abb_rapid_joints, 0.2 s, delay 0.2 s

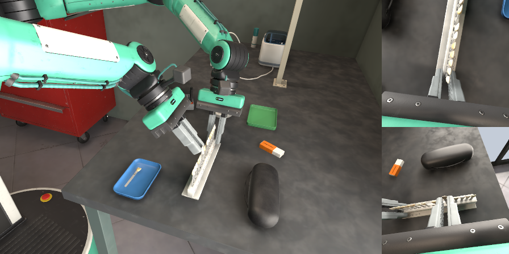R joints 103 -12 -113 80 -118 64 -85, 638 218 83, 66 12 -74, 18 -98 0, 8. L joints 100 57 -116 91 113 -60 -55, 629 339 22, 6 -34 -94, -98 -19 0, 12. Torso joints 536. Camera 827 -174 438, -38 72 -58, 87 49 4
T_ROB_R: MoveAbsJ [103.2,-11.8,-113.4,80.1,-118.2,63.6,-84.8], vmax, fine, tool0;
T_ROB_R: g_MoveTo 8.1;
T_ROB_L: MoveAbsJ [100.5,57.2,-116.1,91.0,112.7,-59.7,-54.6], vmax, fine, tool0;
T_ROB_L: g_MoveTo 12.0;
Set_torso [535.8];

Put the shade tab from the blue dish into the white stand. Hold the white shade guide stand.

T_ROB_R: MoveAbsJ [103.0,-11.9,-113.5,79.9,-118.4,63.5,-84.8], vmax, fine, tool0;
T_ROB_R: g_MoveTo 8.5;
T_ROB_L: MoveAbsJ [100.4,57.2,-116.1,90.9,112.8,-59.7,-54.7], vmax, fine, tool0;
T_ROB_L: g_MoveTo 0.1;
